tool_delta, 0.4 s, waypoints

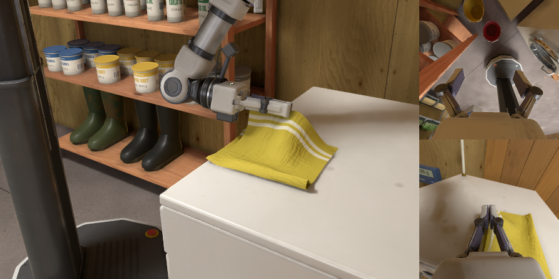R 126 331 786, 91 9 -41, -38 -20 -90, 2. L 126 266 1432, 0 100 0, 16 0 -99, 96. Camera 1252, -2 44 90, 100 4 0

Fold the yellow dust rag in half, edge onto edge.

R500496501503500498499
